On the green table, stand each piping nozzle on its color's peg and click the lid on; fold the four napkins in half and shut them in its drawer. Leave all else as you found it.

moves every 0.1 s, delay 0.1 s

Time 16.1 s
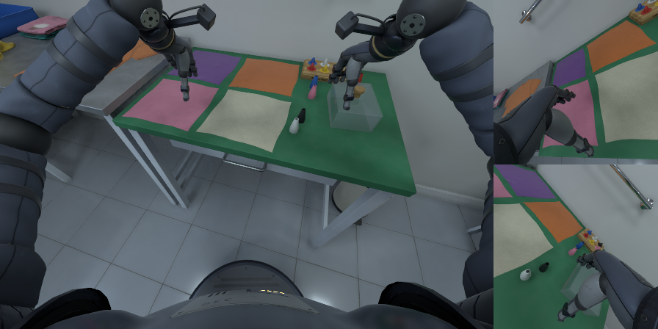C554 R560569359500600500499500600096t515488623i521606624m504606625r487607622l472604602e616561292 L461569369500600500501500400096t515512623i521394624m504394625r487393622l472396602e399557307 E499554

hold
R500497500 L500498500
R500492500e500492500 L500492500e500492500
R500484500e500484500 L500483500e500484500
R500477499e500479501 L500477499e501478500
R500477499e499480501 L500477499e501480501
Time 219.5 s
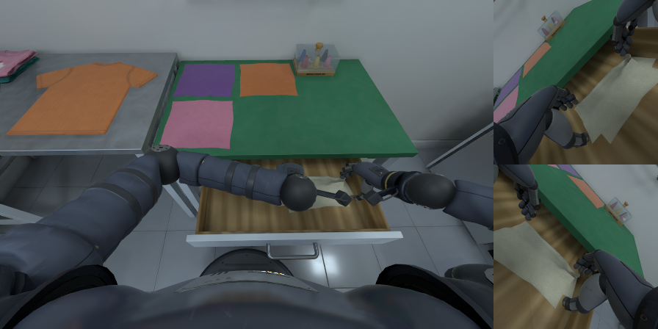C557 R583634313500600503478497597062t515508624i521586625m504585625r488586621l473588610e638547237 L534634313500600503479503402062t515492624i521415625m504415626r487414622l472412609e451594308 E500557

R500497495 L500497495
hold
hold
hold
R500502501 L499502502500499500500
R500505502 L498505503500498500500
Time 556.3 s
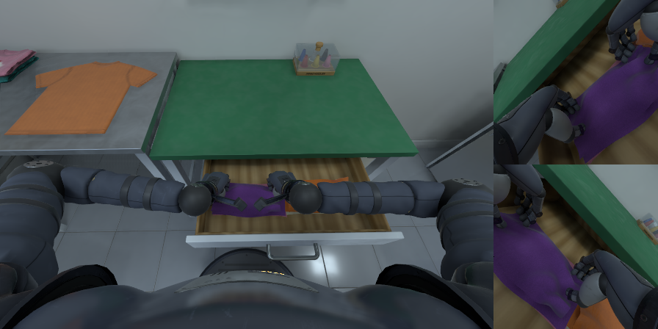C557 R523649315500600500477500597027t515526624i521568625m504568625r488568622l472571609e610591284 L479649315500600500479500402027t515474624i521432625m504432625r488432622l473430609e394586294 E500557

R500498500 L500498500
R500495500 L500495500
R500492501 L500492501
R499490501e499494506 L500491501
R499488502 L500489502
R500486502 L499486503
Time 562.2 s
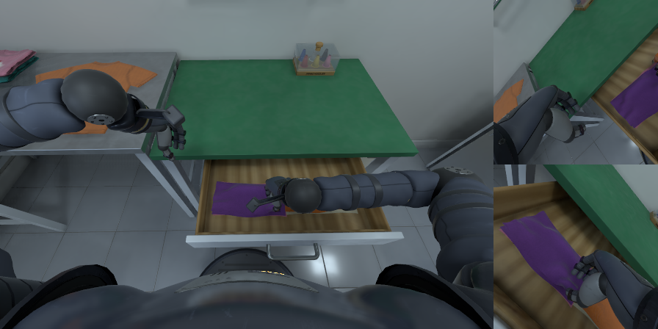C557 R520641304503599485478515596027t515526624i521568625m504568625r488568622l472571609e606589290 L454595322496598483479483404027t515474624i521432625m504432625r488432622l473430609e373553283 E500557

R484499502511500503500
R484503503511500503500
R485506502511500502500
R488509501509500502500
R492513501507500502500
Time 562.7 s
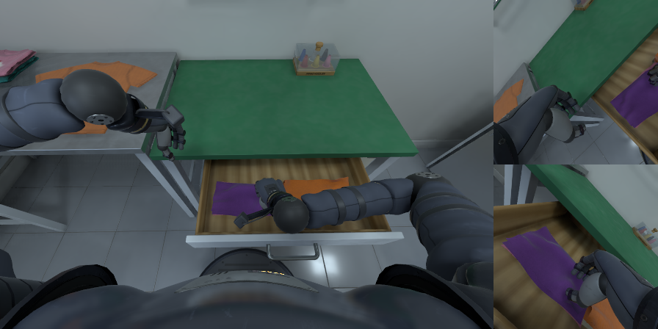C557 R511642306499600506478494597027t515526624i521568625m504568625r488568622l472571609e599595291 L454595322496598483479483404027t515474624i521432625m504432625r488432622l473430609e373553282 E500557

R496513501505500502500
R500511501504500501500
R503507500
R506504500e506496498
R508502500e508494499
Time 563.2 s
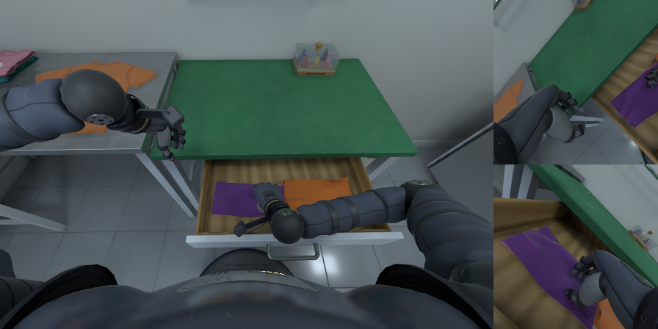C557 R511648307497599513478486597027t515526624i521568625m504568625r488568622l472571609e599599288 L454595322496598483479483404027t515474624i521432625m504432625r488432622l473430609e373553282 E500557

R508500500
R508500500
R508500501
R508500500
R508499500
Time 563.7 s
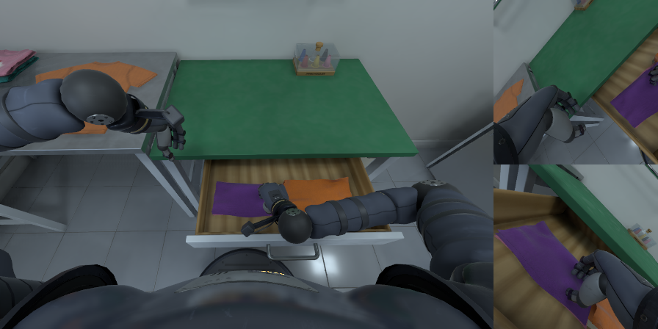C557 R516648307497599513478486597027t515526624i521568625m504568625r488568622l472571609e603596286 L454595322496598483479483404027t515474624i521432625m504432625r488432622l473430609e373553282 E500557

R508500500
R508500501
R508500500
R508500500
R506500500
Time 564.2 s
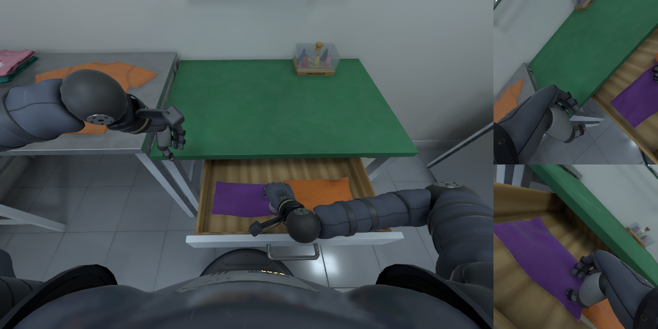C557 R520648307497599513478486597027t515526624i521568625m504568625r488568622l472571609e607594284 L454595322496598483479483404027t515474624i521432625m504432625r488432622l473430609e373553282 E500557

R505500501
R503500501
R501500500
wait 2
R502498500
R504495500
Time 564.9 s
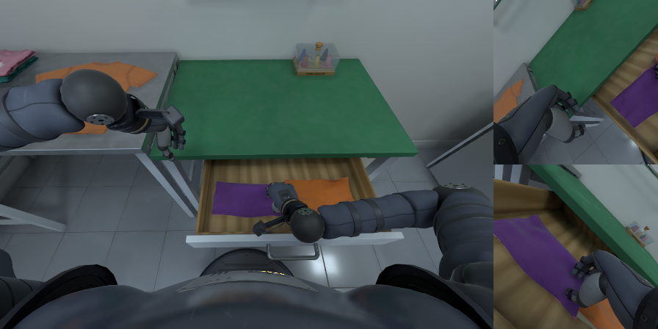C557 R521648307497599513478486597027t515526624i521568625m504568625r488568622l472571609e609593283 L454595322496598483479483404027t515474624i521432625m504432625r488432622l473430609e373553282 E500557

R506491501e506491501
R507487501t500495500i500505500m500505500r500505500l500505500e507489501
R507483501t500493500i500507500m500507500r500508500l500507500e508489501
R507479502499501500500e508488501
R507475503e508485502
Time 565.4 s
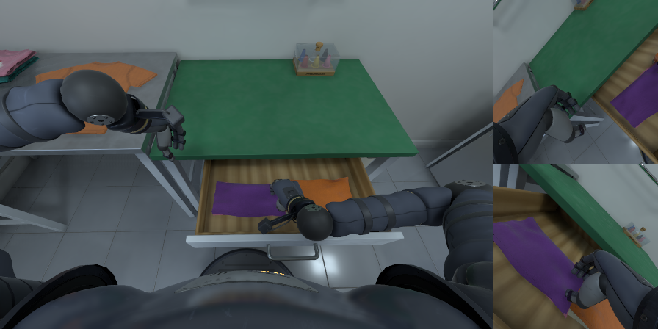C557 R525641307497599513478487597038t515521624i521574625m504573625r488574622l472576609e613587283 L454595322496598483479483404027t515474624i521432625m504432625r488432622l473430609e373553282 E500557

R506480503
R503490502
hold
hold
hold
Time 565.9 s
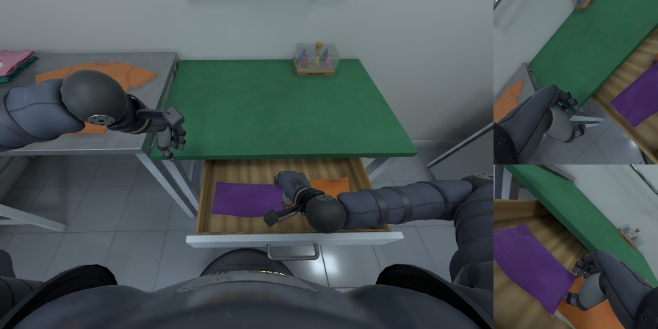C557 R527634308497599512479487597041t515519624i521575625m504575625r488576622l472577609e615584283 L454595322496598483479483404027t515474624i521432625m504432625r488432622l473430609e373553282 E500557

hold
R500501502 B498500500
R500500504499500500500 B496500500
R500499506 B494500500
R500500507 B492500500
R500500509 B491500500
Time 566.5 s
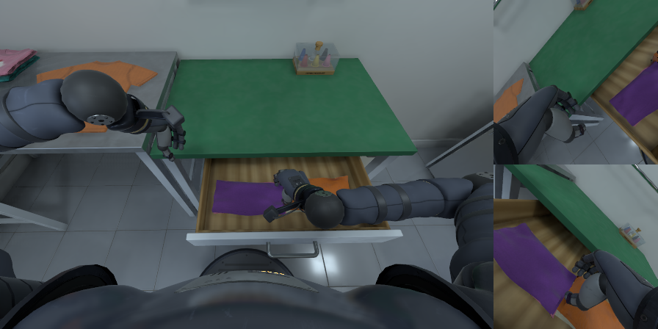C557 R527635311497599511479488597041t515519624i521575625m504575625r488576622l472577609e615584284 L454595322496598483479483404027t515474624i521432625m504432625r488432622l473430609e373553283 E500557

R500499511 B489500500
R500500513 B488500500
R500500513 B487500500
R500499514 B486500500
R500499515 B484500500
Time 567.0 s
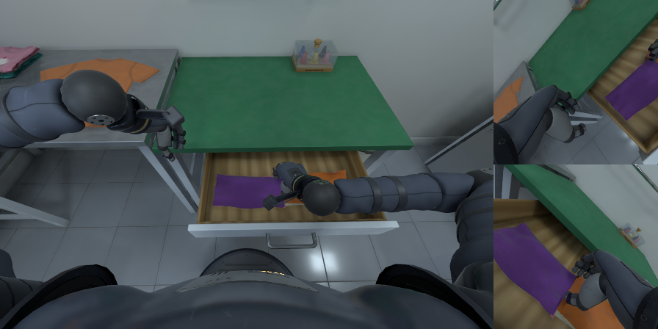C557 R527635318497599511478488597041t515519624i521575625m504575625r488576622l472577609e615582285 L454595322496598483479483404027t515474624i521432625m504432625r488432622l473430609e373553282 E500557

R500500515 B484500500
R500500515e498494506 B484500500
R500500515 B484500500
R500499515 B485500500
R500499515 B485500500
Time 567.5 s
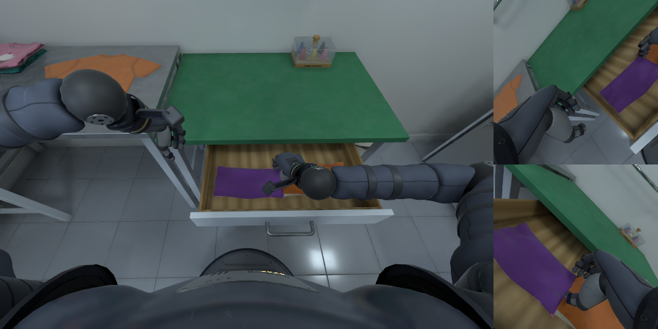C557 R527634326497599511478488597041t515519624i521575625m504575625r488576622l472577609e614579288 L454595322496598483479483404027t515474624i521432625m504432625r488432622l473430609e373553283 E500557

R500500514 B486500500
R500500512 B487500500
R500500512 B488500500
R500500511 B489500500
R500500509 B491500500
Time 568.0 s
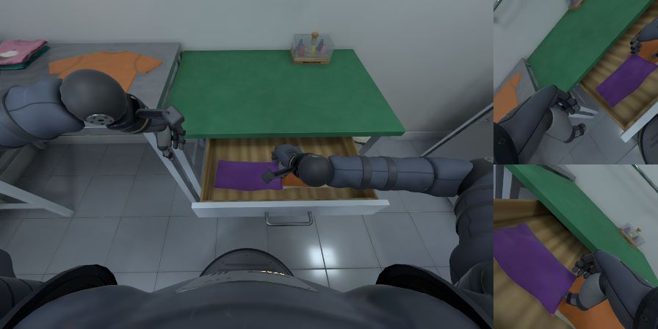C557 R527634333497599511478488597041t515519624i521575625m504575625r488576622l472577609e613578289 L454595322496599483479483404027t515474624i521432625m504432625r488432622l473430609e373553283 E500557

R500500507 B493500500
R500500505 B495500500
R500500503 B497500500
hold
R500500501
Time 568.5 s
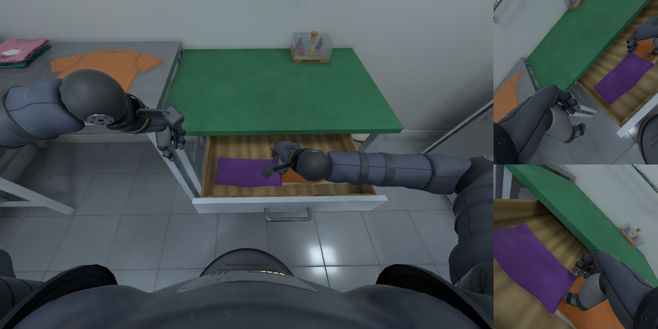C557 R527634336497599512479488597041t515519624i521575625m504575625r488576622l472577609e613578290 L454595322496599483479483404027t515474624i521432625m504432625r488432622l473430609e373553283 E500557

hold
hold
hold
R500498499501500500500t500502500r500498499l500498500
R500497499503501501500t500508499i500497500m500499500
R500495499505501501500t500503500i500499500m501500500r500498500
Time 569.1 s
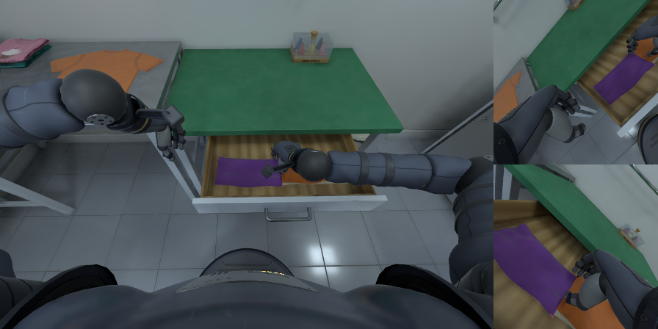C557 R527634336497599513479487597040t515520624i521575625m504575625r488575622l472577609e613578289 L454595322496598483479483404027t515474624i521432625m504432625r488432622l473430609e373553282 E500557

R500494498507501501500t500507499i500496500m500498500
R499492498509502501500t500497500i500499500m500499500
R499490497510503501500
R498488497512503502500t500495501i500501500
R498487496514503502500t500498501
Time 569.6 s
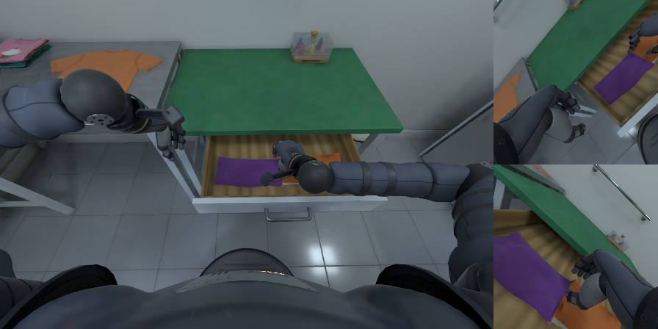C557 R526628335495595531484468593037t515521624i521572625m504573625r488574622l472576609e613582287 L454595322496598483479483404027t515474624i521432625m504432625r488432622l473430609e373553282 E500557

R499486494515503502500
R499485493515503503500e498509495
R499487491515503503500e497511495
R500490488516503502500e497514493
R501493486516503502500e497515491
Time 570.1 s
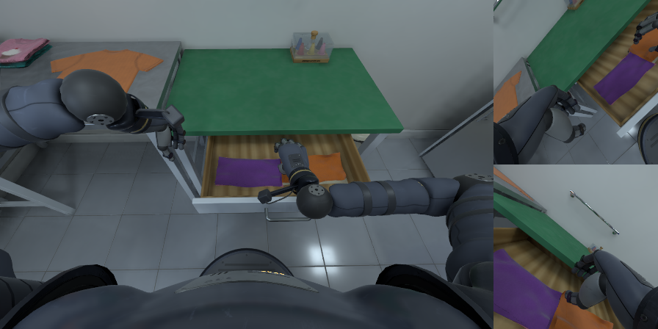C557 R526620332494582558491442581037t515521625i521573625m504573625r488574622l472576609e612588283 L454595322496598483479483404027t515474624i521432625m504432625r488432622l473430609e373553282 E500557

R501495485516502502500e497515490
R501498482516501501500e497515489
R502499480516501501500e497515489
R503499479517501502500e497514489
R503499478517501501500
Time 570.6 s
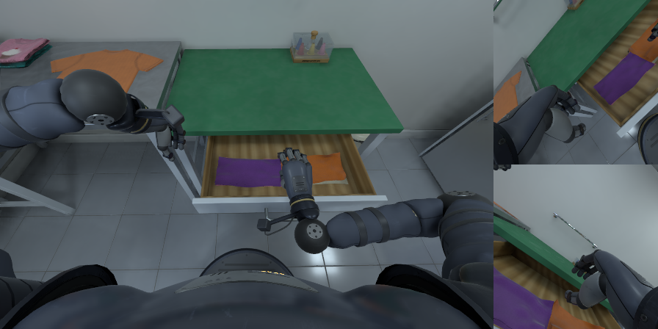C557 R527618323494560580495420560037t515521625i521573625m504573625r488574622l472576609e611596277 L454595322496598483479483404027t515474624i521432625m504432625r488432622l473430609e373553282 E500557

R503499476516502501500
R503501475516502502500e496518482
R503503472514501502500e499519473
R505505468512501501500e501519466
R506508466511502500500e501518462
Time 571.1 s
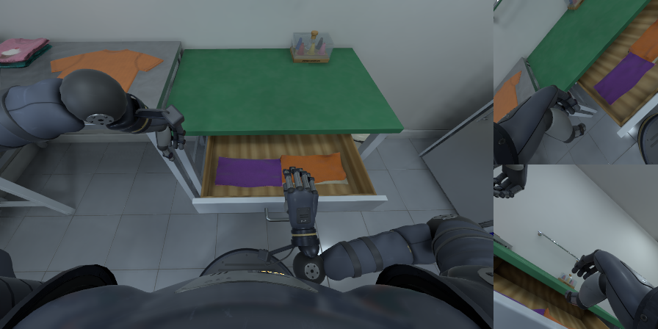C557 R529618308495535593498407535037t515521625i521573625m504573625r488574622l472576609e610605265 L454595322497598483479483404027t515474624i521432625m504432625r488432622l473430609e373553282 E500557

R507511464510502500500e500515461
R507512463509502500500e500512461
R507513464508502500500e499511461
R506518468506502501500e497510463
R506524473505501501500e494508466
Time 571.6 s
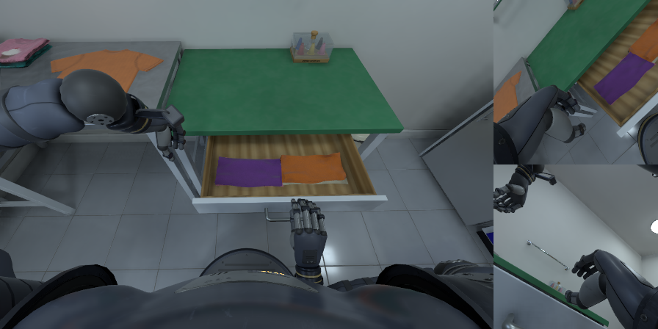C557 R532623290498521598499402521037t515521625i521573625m504573625r488574622l472576609e609611248 L454595322496598483479483404027t515474624i521432625m504432625r488432622l473430609e373553283 E500557

R505530482e493507470
R504532490e492507474
R503530494e491506479
R502526496499501499500e491505483
R502521497e492504489
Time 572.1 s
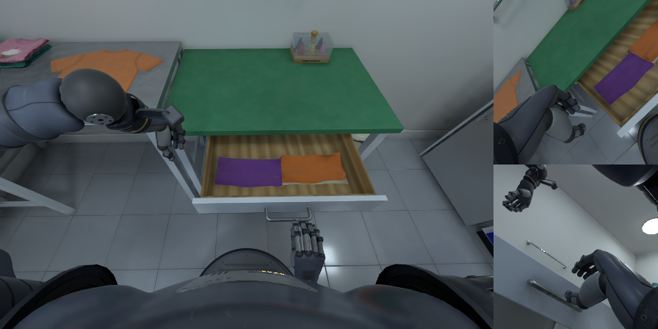C557 R534639282499517598500402517037t515521625i521573625m504573625r488574622l472576609e605615232 L454595322496598483479483404027t515474624i521432625m504432625r488432622l473430609e373553282 E500557

R502517497499500500500e494503490
R501512498e496502490
R501508499499500500500e497501492
hold
R500501500
